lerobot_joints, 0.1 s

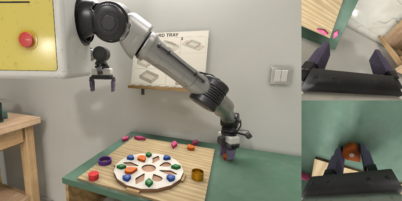R joints 14 55 -22 45 67 -64 -138, 363 -694 871, 0 0 -100, -94 -34 0, 40. L joints 73 7 -82 97 74 -98 88, 442 -76 1166, 0 0 -100, 0 100 0, 94. Torso joints 551. Base. Camera -552 -378 1290, 98 6 -18, 6 -100 1
{"right_j1.pos": 14.1, "right_j2.pos": 54.9, "right_j3.pos": -21.7, "right_j4.pos": 45.4, "right_j5.pos": 67.3, "right_j6.pos": -64.0, "right_j7.pos": -138.4, "right_grip.pos": 43, "left_j1.pos": 73.1, "left_j2.pos": 6.6, "left_j3.pos": -82.0, "left_j4.pos": 96.8, "left_j5.pos": 73.9, "left_j6.pos": -97.7, "left_j7.pos": 88.0, "left_grip.pos": 100, "t1.pos": 550.7, "forward.pos": 0.0, "left.pos": 0.0, "turn_left.pos": 0.0}

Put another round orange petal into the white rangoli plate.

{"right_j1.pos": 13.9, "right_j2.pos": 54.9, "right_j3.pos": -21.6, "right_j4.pos": 45.7, "right_j5.pos": 67.3, "right_j6.pos": -64.0, "right_j7.pos": -138.2, "right_grip.pos": 5, "left_j1.pos": 73.1, "left_j2.pos": 6.6, "left_j3.pos": -82.0, "left_j4.pos": 96.8, "left_j5.pos": 74.0, "left_j6.pos": -97.7, "left_j7.pos": 87.9, "left_grip.pos": 100, "t1.pos": 550.7, "forward.pos": 0.0, "left.pos": 0.0, "turn_left.pos": 0.0}
